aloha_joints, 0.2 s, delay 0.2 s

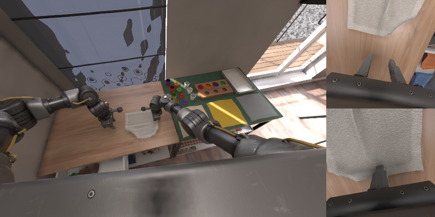R joints 39 -12 -30 33 -40 -64 -30, 539 15 738, -1 11 -99, 99 13 0, 0. L joints 64 39 -91 95 -72 -24 57, 475 282 842, 5 1 -100, -100 -7 -5, 43. Torso joints 851. Base. Head -6 57. Camera 119 -7 1533, 54 -5 -84, -10 -99 0
[1.110, 0.680, -1.596, 1.658, -1.252, -0.422, 0.989, 0.39, 0.687, -0.206, -0.523, 0.571, -0.692, -1.124, -0.520, 0.00, 0.851, 0.000, 0.000, 0.000, -0.100, 1.000]

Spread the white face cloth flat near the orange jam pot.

[1.111, 0.679, -1.596, 1.657, -1.252, -0.422, 0.989, 0.39, 0.696, -0.186, -0.508, 0.563, -0.705, -1.117, -0.532, 0.03, 0.851, 0.000, 0.000, 0.000, -0.100, 0.999]
